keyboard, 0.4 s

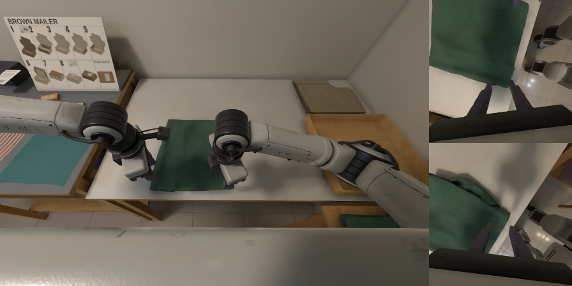R 28 481 196, -1 100 7, 37 7 -93, 50. L -197 471 208, -1 100 8, 37 8 -93, 49. Base. Head 0 56. Camera 1358, 0 83 56, 100 0 0

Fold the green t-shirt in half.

R> d5 f1 k1 q15 l1 L> a11 r4 w7 k1 q15 l1
